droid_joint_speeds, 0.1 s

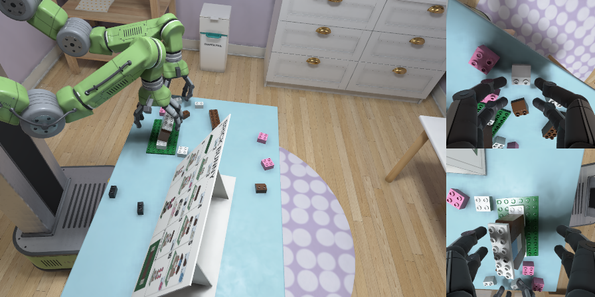R joints -25 -4 31 88 117 151 -29, 422 -31 804, 4 0 -100, -99 15 -4, 107, tips 19 -60 146, 18 64 147, -18 64 147, -18 -64 146. L joints 0 -10 42 71 147 124 -21, 475 151 758, 6 -18 -98, 94 35 0, 42, tips 18 28 146, 18 -29 146, -18 -29 147, -18 28 146. Torso joints 665. Base. Camera 529 -751 1498, 10 65 -75, 99 -7 7

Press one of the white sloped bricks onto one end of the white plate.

[0.43, -0.55, 0.36, 0.15, 0.02, 0.00, -0.15, 0.25, 0.000, 0.013, -0.001, 0.000, -0.045, -0.002, 0.000, -0.047, -0.002, 0.000, 0.049, -0.002, 0.01, 0.12, -0.32, 0.09, 0.10, -0.17, 0.07, 0.71, 0.000, -0.040, 0.000, 0.000, 0.039, 0.000, 0.000, 0.042, 0.000, 0.000, -0.047, 0.002, 0.024, 0.000, 0.000, 0.00]
